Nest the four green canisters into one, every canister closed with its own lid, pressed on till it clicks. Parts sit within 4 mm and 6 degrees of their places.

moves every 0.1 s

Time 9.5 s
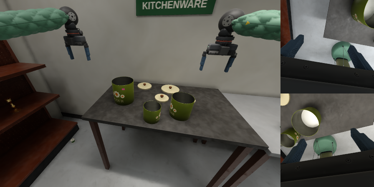C531 R598549388500600500597500477110e669512284 L407542421500600500597500477110e339511316

R501499498 L501498498
B502498500
B507492500
B513485500
B519478500
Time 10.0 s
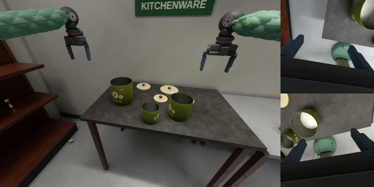C531 R599548388500600500597500477110e669512284 L408542422500600500597500477110e340510316

B524472500
B529466500
B532463500
B533462499
R498497498 B533461499
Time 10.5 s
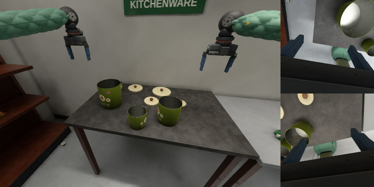C531 R598549388500600500597500477110e667512283 L407542421500600500597500477110e337510315

B532463499
B528468500
L499498498 B524473500
B518479500
B511487499
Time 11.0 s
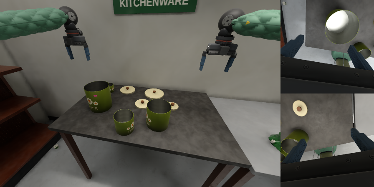C531 R598549387500600500597500477110e667512283 L406542421500600500597500477110e337511315

hold
hold
hold
R500499500
hold
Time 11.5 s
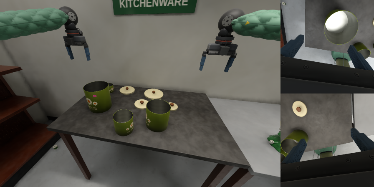C531 R598548388500600500597500477110e669512284 L407542421500600500597500477110e340511316

hold
hold
hold
hold
hold
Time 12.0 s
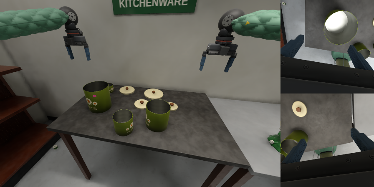C531 R598548388500600500597500477110e669512284 L407542421500600500597500477110e339511316

R502499490 L509502498500500500460
R503499481 L519506498500500500460
R505499469 L531511497500500500460
R505499460 L539515496500500500460e517493518
R505499453e516504474 L545519496500500500465e521491520
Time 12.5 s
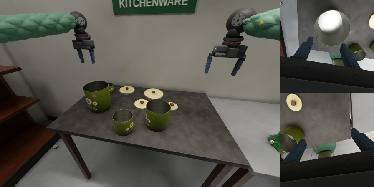C531 R599549374500600500597500477110e674514276 L420548421500600500597500477058e343509320

R505498450e516505471 L549520496e523491523
R505498452e515507472 L551522496e525493525
R505499456e513508475 L552523496e528493527
R504500464e510507480 L552522496e530493527
R503499471e508505485 L552522496e532493528
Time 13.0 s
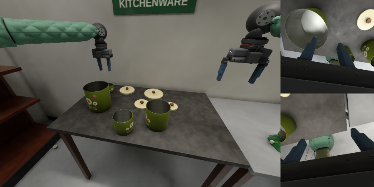C531 R601549355500600500597500477110e682516260 L443559420500600500597500477050e353505330

R502498478 L552522496e533494528
R501498485 L552522496e535496529
R500499492 L551522496e537497529
L551522497e539498529
L552523496e541499529
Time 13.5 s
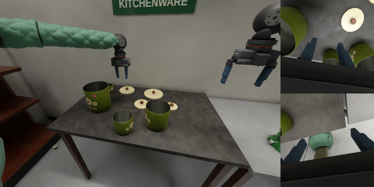C531 R602549348500600500597500477110e684517255 L473572418500600500597500477050e369502342

L551522496e542501528
L551522496e543502527
L550521496501500500500e544504526
L550521496e546506526
L551522496e547508526
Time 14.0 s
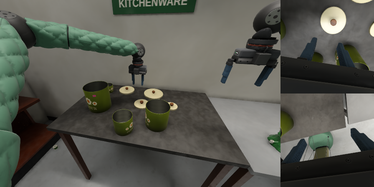C531 R602549348500600500597500477110e684517255 L497583417499600500597501477050e389501354

R499498499 L550523497e549509525
L551523496e550510523
L551522496e552512522
L551523496e552514521
L550523497e552515519
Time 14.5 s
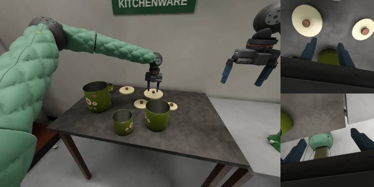C531 R602549348500600500597500477110e683517255 L523596415499600500597501477050e413504364

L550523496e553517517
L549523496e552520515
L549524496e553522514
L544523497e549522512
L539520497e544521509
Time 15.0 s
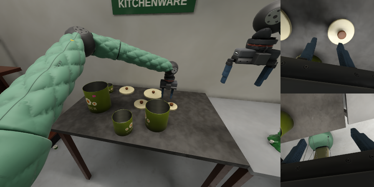C531 R601549348500600500597500477110e683517255 L550610414499600500597501477050e437511370

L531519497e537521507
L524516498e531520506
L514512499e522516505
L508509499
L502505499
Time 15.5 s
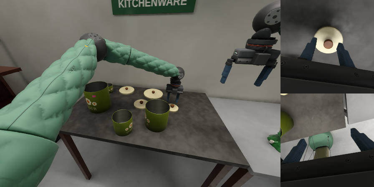C531 R601549348500600500597500477110e683517255 L560618413499600500597501477050e448517372

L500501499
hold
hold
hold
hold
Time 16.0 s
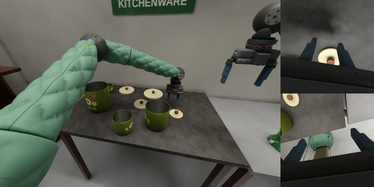C531 R601549348500600500597500477110e683517255 L560618413500600500597500477050e448517372

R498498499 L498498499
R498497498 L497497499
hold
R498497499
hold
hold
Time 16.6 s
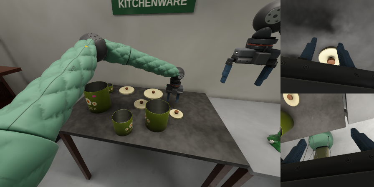C531 R601548348500600500597500477110e683517255 L560617413500600500597500477050e448517372

L501497489
L502495479
L504494468e506495498
L505494462e507493497
L505496462e508496498
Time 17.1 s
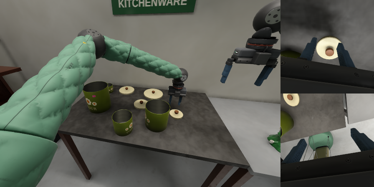C531 R601548348500600500597500477110e683517255 L562616404500600500597501477050e448512370

L504499468e507500499
L502502478e508504501
L501504486e508506502
L500503493e506506502
hold
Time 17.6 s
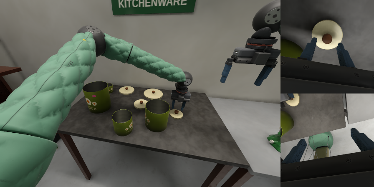C531 R601548348500600500597500477110e682517255 L564617392500600500597501477050e449510370

hold
hold
L499505500
L499513500
L499518500
L498517500
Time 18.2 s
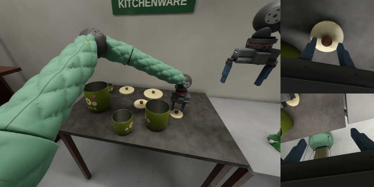C531 R601548348500600500597500477110e683517255 L564622392500600500597500477050e450513371

L498512499
L499508499500500499460
L499503499500500499460
L499501499500500500460
L499499499500500500460
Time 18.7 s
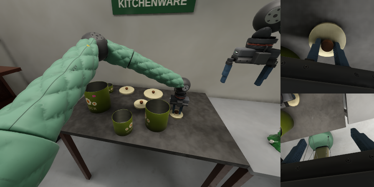C531 R601548348500600500597500477110e683517255 L563627392500600500597500477032e450516372

L499499499500500500473
hold
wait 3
L497491501e503500500
L493482503e498494498
L484474509
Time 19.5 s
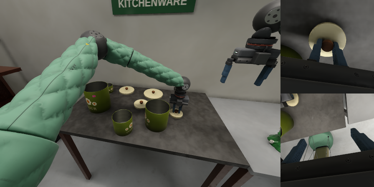C531 R601548348500600500597500477110e682517255 L562624392500600500597500477026e449514371

L473474514
L463476521e469498500
L456480525e465499499
L452485527e464502499
L452489527e466505499
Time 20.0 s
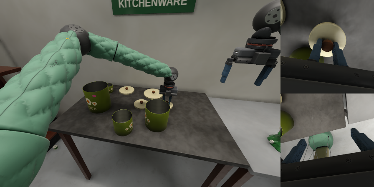C531 R601548348500600500597500477110e683517255 L544613403500600500597500477026e431510369

L452490528e466506498
L452492528e468508498
L450493528e468509498
L451493528e470509497
L452494527e472510497
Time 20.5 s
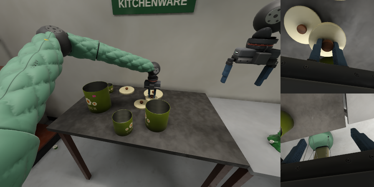C531 R601548348500600500597500477110e683517255 L520610418500600500597500477026e411511366

L452495527e474509496
L451494528e475510496
L451494528e477510496
L451494528e478511496
L452493528e481511497
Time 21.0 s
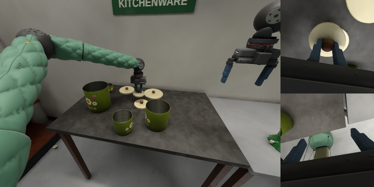C531 R601548348500600500597500477110e683517255 L495607433500600500597500477026e396513362

L452494527
L451494528e478525499
L451494528
L451495528
L452493528
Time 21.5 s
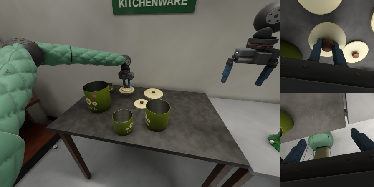C531 R602548348500600500597500477110e684517254 L471605447500600500597500477026e383521359

L451494528e493511500
L452493527e496508500
L452494527e499508502
L452495527e500511503
L452496527e502512505
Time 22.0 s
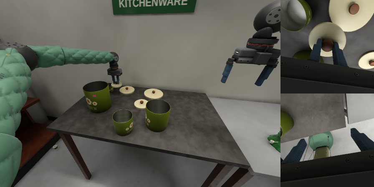C531 R602548348500600500597500477110e684517254 L446603462500600500597500477026e377525357

L457497525e506512507
L461498523e508512508
L468500518e509512508
L475502514e510511508
L484504508
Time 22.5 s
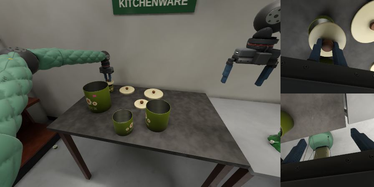C531 R602548348500600500597500477110e684517254 L427603473500600500597500477026e377529357

L490504505
L495502502
hold
hold
hold
L500498498
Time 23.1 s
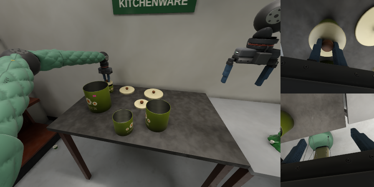C531 R601548348500600500597500477110e684517254 L424605475500600500597500477026e377530358

L500499498
L501502498
L502506498
L501508498
L500507499
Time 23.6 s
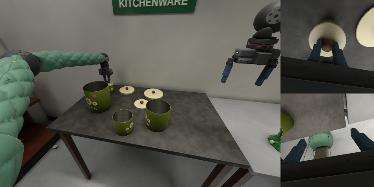C531 R602548348500600500597500477110e684517254 L425608475500600500597500477026e376531358

L500506499
L500506499
L500506498
L500506498
L500507499
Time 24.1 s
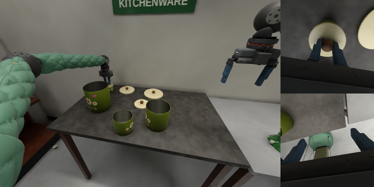C531 R602548348500600500597500477110e684517254 L425611475500600500597500477026e376533359

L500510499e511508508
L500513499e511509508
L500515499e510510507
L499516499
hold
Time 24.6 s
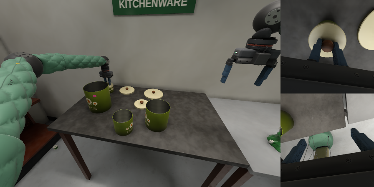C531 R602548348500600500597500477110e684517256 L425612476500600501597500477027e377534360

hold
L501505497
L504496494
L512485488
L521472480e501486497
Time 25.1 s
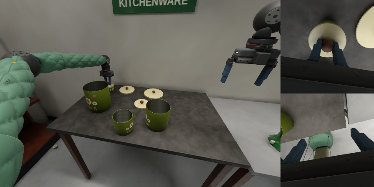C531 R602548348500600499597500477110e684517254 L428610472500600500597500477026e376532357

L530465472e501481496
L535468467e502484497
L539476465e504487498
L541480465e506489500
L542483465e507490501
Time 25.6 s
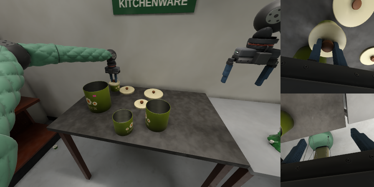C531 R602548348500600500597500477110e684517255 L445597458500600501597500477026e373522354

L540485464e508490502
L539485461e508489501
L537484459e507489500
L534483456e505490499
L530484454e503490498
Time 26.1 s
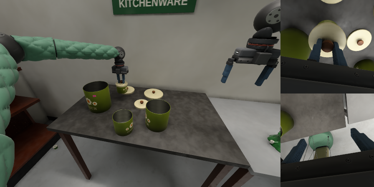C531 R602548348500600500597500477110e684517255 L466590436500600500597500477026e373515351

L526484451e500490496
L522484451e498491495
L518484448e496491493
L513485447e494492492
L508485446e491493490
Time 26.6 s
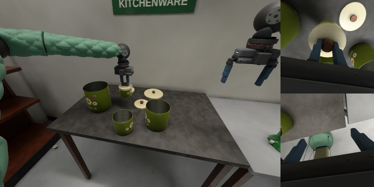C531 R602548348500600500597500477110e684517255 L476582410500600501597500477026e369509345

L505485445e488493488
L501486445e487494487
L499486445e487495487
L498488444e487497487
L498490444e488497488
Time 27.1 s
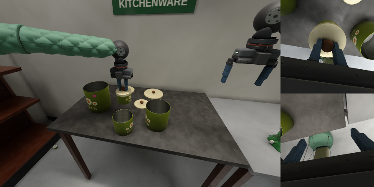C531 R602548348500600500597500477110e684517255 L476577385500600501597500477026e360505337

L498493449e489497489
L498497455e492499492
L498504463e496503497
L499508473e497504500
L500510483e500504503
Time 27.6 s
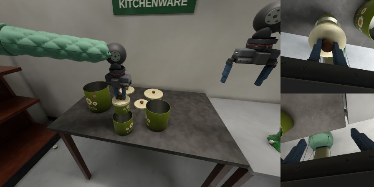C531 R602548348500600500597500477110e684517255 L476578363500600500597500477026e355505332

L500509491e501503504
L499505496
hold
hold
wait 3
L501499500
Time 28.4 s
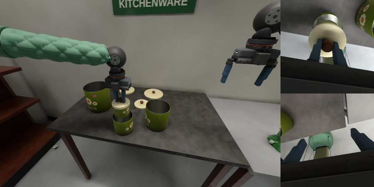C531 R602548348500600500597500477110e684517255 L476580362500600500597500477026e355506332

hold
hold
hold
L499507499
L499517499
L499528499
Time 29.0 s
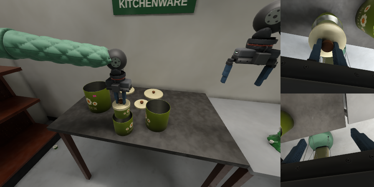C531 R602548348500600500597500477110e684517255 L476582362500600500597500477026e355507333

L500535499e507512513
L500539498e508513514
L500537498e507515514
L499533499e505513512
L499526499e505509510
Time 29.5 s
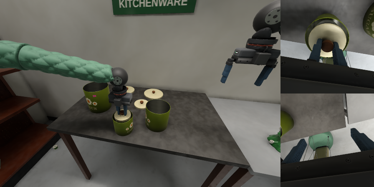C531 R602548348500600500597500477110e684517255 L476603362500600500597500477026e357513338

L500518499
L500511499
L500505499
hold
hold
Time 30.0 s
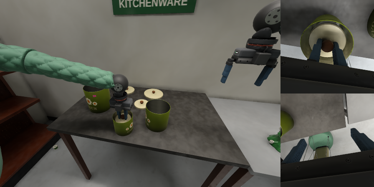C531 R602548348500600500597500477110e684517255 L476609361500600500597500477026e358516340

hold
L499499499
L499501500
L499502500
L499503499
L499503499
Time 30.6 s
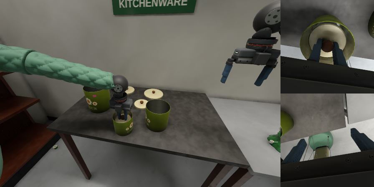C531 R602548348500600500597500477110e684517255 L476611362500600500597500477026e358516340

L500502499e499511505
L500500499
hold
L499499499
hold
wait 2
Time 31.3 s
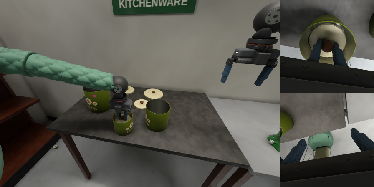C531 R602548348500600500597500477110e684517255 L476611362500600500597500477026e357519341

L500499499500500500524
hold
hold
hold
L499495500
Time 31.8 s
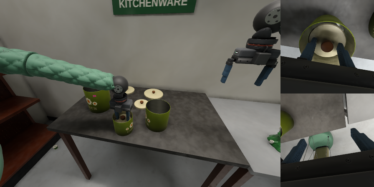C531 R602548348500600500597500477110e684517255 L476611362500600500597500477050e357519341

L500487500
L501476503
L503468507
L507467515e509486502
L511473524e516486508
